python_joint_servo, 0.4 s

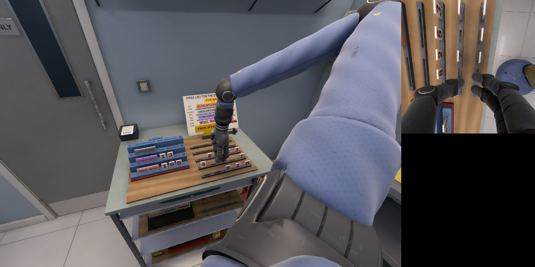R joints 12 119 -31 134 -56 6 -20, 416 -608 971, 6 -3 -100, -82 56 -7, 14, tips 0 -19 177, 15 17 178, -15 17 178. Torso joints 680. Base. Head -51 33. Camera 108 -77 1515, 52 -65 -55, -78 -62 0
arm.servo_j([0.204, 2.082, -0.534, 2.332, -0.984, 0.105, -0.348])
arm.gripper.move(0.014)
arm.move_thumb(0.000, -0.019, 0.177)
arm.move_index(0.015, 0.017, 0.178)
arm.move_middle(-0.015, 0.017, 0.178)
torso.move(0.680)
base.move(0.000, 0.000, 0.000)
head.move(-0.897, 0.582)

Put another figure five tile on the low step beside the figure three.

arm.servo_j([0.266, 2.109, -0.731, 2.305, -0.915, 0.123, -0.464])
arm.gripper.move(0.015)
arm.move_thumb(0.000, -0.020, 0.177)
arm.move_index(0.015, 0.018, 0.179)
arm.move_middle(-0.015, 0.018, 0.178)
